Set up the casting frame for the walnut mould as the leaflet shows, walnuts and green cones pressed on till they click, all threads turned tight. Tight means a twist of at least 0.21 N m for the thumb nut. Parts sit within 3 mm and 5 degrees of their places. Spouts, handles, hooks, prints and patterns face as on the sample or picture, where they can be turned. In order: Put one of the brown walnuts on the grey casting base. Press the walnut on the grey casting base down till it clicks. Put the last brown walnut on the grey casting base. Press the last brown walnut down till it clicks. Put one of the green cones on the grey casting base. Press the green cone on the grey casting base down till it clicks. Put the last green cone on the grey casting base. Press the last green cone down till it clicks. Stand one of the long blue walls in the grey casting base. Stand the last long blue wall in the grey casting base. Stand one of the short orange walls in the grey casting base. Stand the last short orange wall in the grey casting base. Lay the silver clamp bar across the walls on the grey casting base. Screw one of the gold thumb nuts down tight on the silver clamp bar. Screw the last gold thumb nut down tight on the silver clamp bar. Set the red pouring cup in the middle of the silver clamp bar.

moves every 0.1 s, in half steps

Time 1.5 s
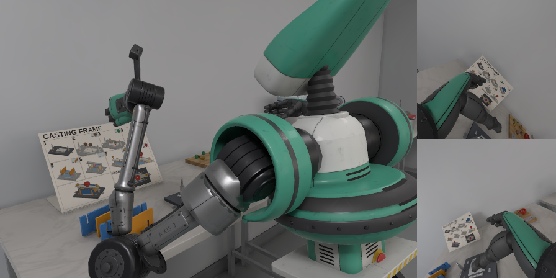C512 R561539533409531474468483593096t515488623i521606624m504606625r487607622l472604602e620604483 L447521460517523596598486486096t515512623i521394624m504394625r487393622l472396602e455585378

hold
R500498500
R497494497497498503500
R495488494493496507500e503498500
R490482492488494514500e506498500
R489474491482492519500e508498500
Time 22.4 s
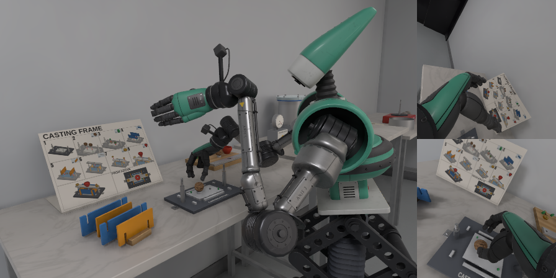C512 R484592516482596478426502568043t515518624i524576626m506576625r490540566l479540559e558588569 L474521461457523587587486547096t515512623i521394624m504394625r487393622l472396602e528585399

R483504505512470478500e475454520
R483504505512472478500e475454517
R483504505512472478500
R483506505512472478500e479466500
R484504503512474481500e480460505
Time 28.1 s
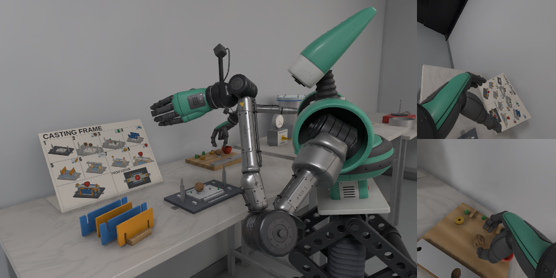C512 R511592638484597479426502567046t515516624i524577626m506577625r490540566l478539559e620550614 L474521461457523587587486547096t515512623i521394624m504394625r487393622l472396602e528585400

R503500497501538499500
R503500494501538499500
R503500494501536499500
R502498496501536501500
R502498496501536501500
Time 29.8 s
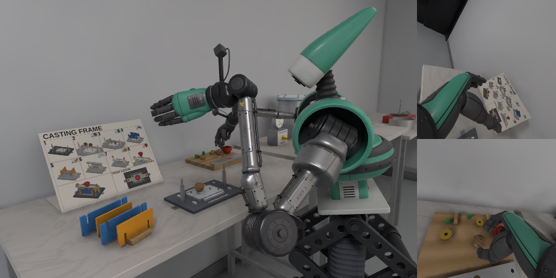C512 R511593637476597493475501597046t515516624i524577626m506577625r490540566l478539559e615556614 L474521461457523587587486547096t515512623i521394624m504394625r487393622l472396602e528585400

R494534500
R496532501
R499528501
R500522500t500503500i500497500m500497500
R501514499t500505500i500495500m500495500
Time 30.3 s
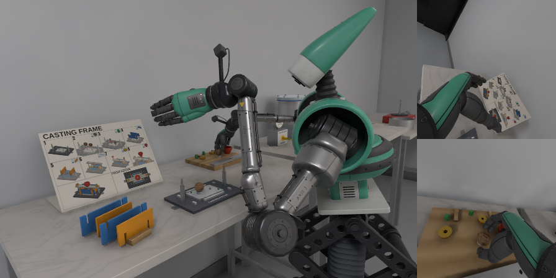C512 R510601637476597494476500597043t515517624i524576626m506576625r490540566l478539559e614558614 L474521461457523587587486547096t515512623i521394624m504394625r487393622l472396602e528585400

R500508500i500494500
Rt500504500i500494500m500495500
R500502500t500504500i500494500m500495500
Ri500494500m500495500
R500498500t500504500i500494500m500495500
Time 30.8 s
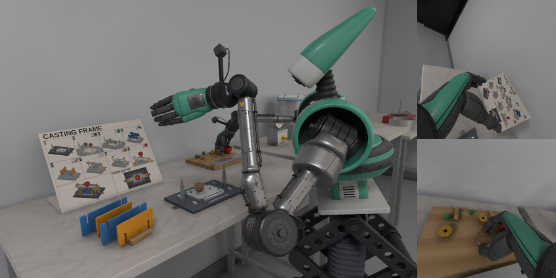C512 R510601637476597494476500597030t515523624i524567626m506568625r490540566l478539559e614558613 L474521461457523587587486547096t515512623i521394624m504394625r487393622l472396602e528585400

R500498500t500501500i500499500m500495500
Rt500499500m500495500
Rm500495500
Rt500502500i499497500m500499500
Rt501510499i499495499m500498499r500500499l501500499
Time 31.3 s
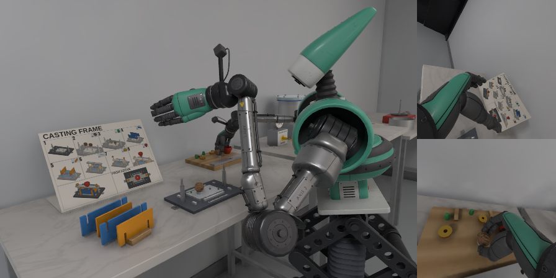C512 R510601637476597494476500597028t515522625i524566626m506563626r490540566l478539559e614558613 L474521461457523587587486547096t515512623i521394624m504394625r487393622l472396602e528585400

Rt501514497i499493498m500497498r500500497l501500497
Rt501511498i499495498
Rt501513497i499493498m500495498r500500497
Rt501513497i499492498r500500497l501501497
Rt501514497
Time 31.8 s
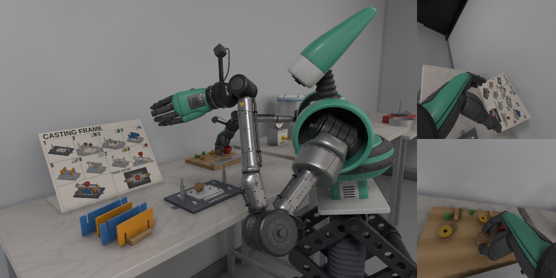C512 R510601637476597494476500597025t515524624i524565625m506563625r490540562l479539555e614558613 L474521461457523587587486547096t515512623i521394624m504394625r487393622l472396602e528585400

Rm500494498r500500497
Rr500501497l500500498
Rt502515497l500500498
Rt502515496i499492498r500501497l500500498
R501496499m500494497l500501498
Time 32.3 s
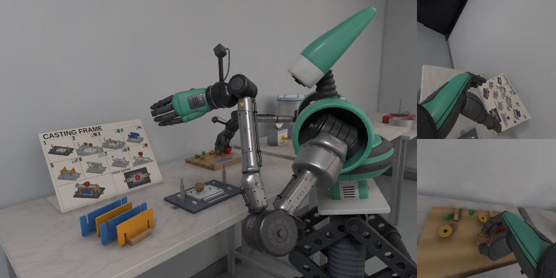C512 R510601637476597494476500597025t515524624i524565626m506563625r490541558l479540552e614558613 L474521461457523587587486547096t515512623i521394624m504394625r487393622l472396602e528585400

R502480496
R499464487501498501500r500501499
R495460462501492501500
R492466432500486500500e496494501
R489470407500482500500r499501499l500501500e490496501
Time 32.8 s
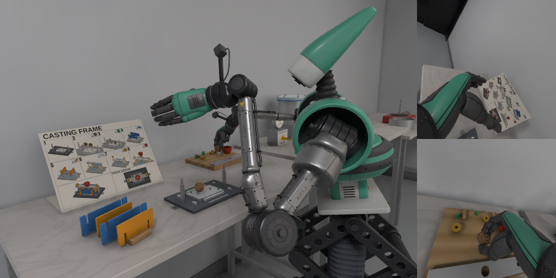C512 R509594628476597493470500595025t515524624i524565626m506563625r490542557l479541551e614557614 L474521461457523587587486547096t515512623i521394624m504394625r487393622l472396602e528585399

R488472397500480500500
R487474393499478499500t502516496
R487474393499478499500t502518495i498490497m499493497
R487474393500478500500m499492497r500501500
R489476392500478500500
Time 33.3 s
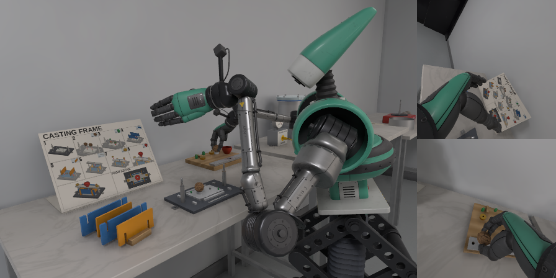C512 R506587601477597489453499588024t515525624i524565625m506563625r490543556l478542551e608560613 L474521461457523587587486547096t515512623i521394624m504394625r487393622l472396602e528585400

R489482392500478500500t502518495
R486484392500478500500
R486488392499478499500e439524483
R487492390499478499500e436522480
R487496390500478500500e435524475
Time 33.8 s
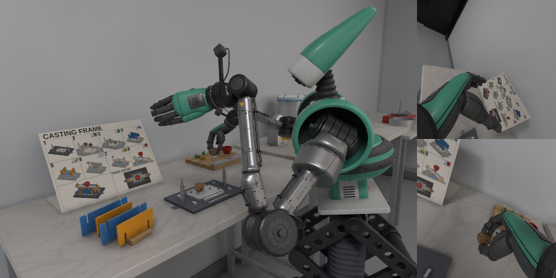C512 R503584573480597485437500578024t515525624i524565625m506563625r490543556l478542551e594567609 L474521461457523587587486547096t515512623i521394624m504394625r487393622l472396602e528585399

R487500390500478500500e432526470
R487504390500478500500e432526464
R487506390500478500500e433522461
R487510390500478500500e434520457
R486510392499478499500e436518453
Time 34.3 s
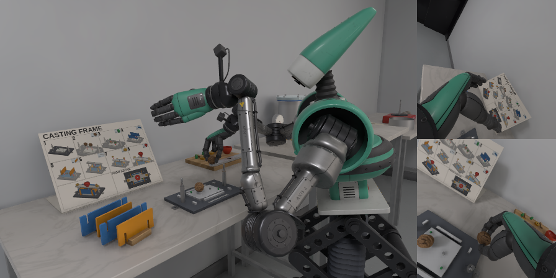C512 R499586545484597482423499564024t515525624i524565625m506563625r490543556l478542551e577573600 L474521461457523587587486547096t515512623i521394624m504394625r487393622l472396602e528585399

R486514392499478499500e440518449
R488520397499480501500e447516451
R491536419499484501500
R494548446499490501500
R496548474500494500500
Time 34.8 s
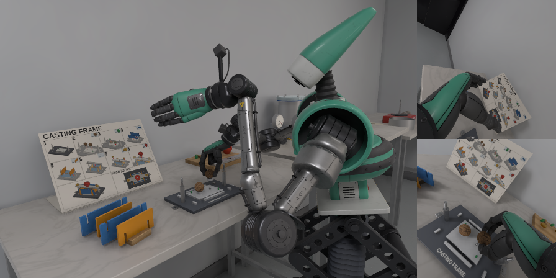C512 R497594524487597479415500553024t515525624i524565625m506563625r490543556l478542551e566578590 L474521461457523587587486547096t515512623i521394624m504394625r487393622l472396602e528585399

R499538490
R501520499
hold
hold
hold
Rm500493498
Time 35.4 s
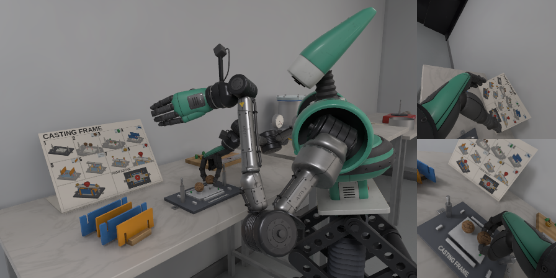C512 R497598524487597479415500553024t515525624i524565625m506563625r490543556l478542551e567580589 L474521461457523587587486547096t515512623i521394624m504394625r487393622l472396602e528585399

hold
R500500500
hold
hold
R500500500500502500500
R500502500497508500500
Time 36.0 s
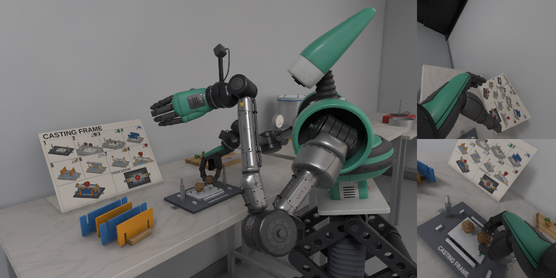C512 R497598524487597479416500553024t515525624i524565625m506563625r490543556l478542551e567580589 L474521461457523587587486547096t515512623i521394624m504394625r487393622l472396602e528585399

R499504501497510500500
R499506501497508500500
R501504501500506500500
R501504501
R500502500
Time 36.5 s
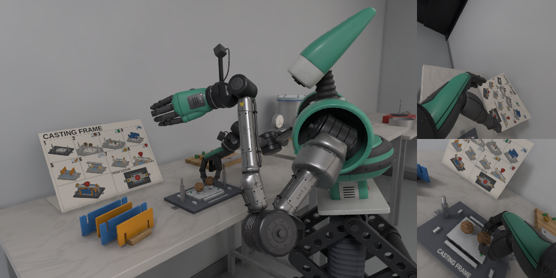C512 R496599524485597479419500558024t515525624i524565625m506563625r490543556l478542551e567581588 L474521461457523587587486547096t515512623i521394624m504394625r487393622l472396602e528585399

R500504500
hold
R500502500
R500502500
R500504500
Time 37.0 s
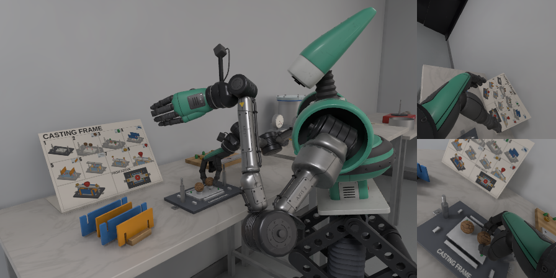C512 R496600524485597479419500558024t515525624i524565625m506563625r490543556l478542551e567582588 L474521461457523587587486547096t515512623i521394624m504394625r487393622l472396602e528585399

hold
R500504500
R500506500
R500500500
hold
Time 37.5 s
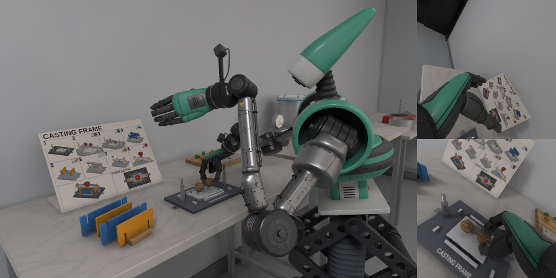C512 R496600524486597479419501558024t515525624i524565625m506563625r490543556l478542551e567582588 L474521461457523587587486547096t515512623i521394624m504394625r487393622l472396602e528585399

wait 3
R500498500
hold
hold
R499498501
R497498503
R496500504
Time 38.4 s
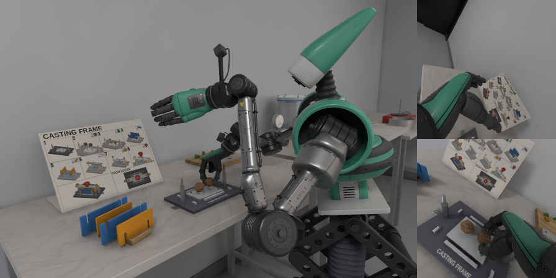C512 R496600524486597479419501558024t515524624i524565625m506563625r490543556l478542551e567582588 L474521461457523587587486547096t515512623i521394624m504394625r487393622l472396602e528585399

hold
hold
R501498499t501516496i499492498m500495498
R504496499t500507499i500497499m500498499
R504498499t500499500i500501500m500501500
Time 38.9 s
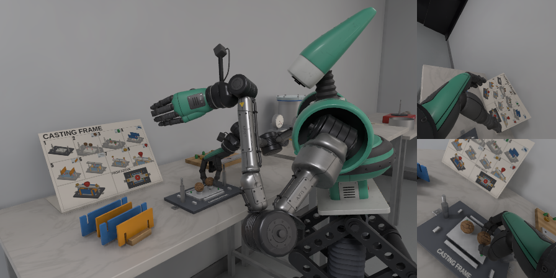C512 R496600524486597479419500558025t514524624i524566626m506563625r490543556l478542551e567582588 L474521461457523587587486547096t515512623i521394624m504394625r487393622l472396602e528585399

hold
R501502499t500498500i500502500m500501500
Rt500498500i500502500m500502500
Rt500496500i500505500m500505500
Rt500493500i500508500m500511500r500500503l500500503
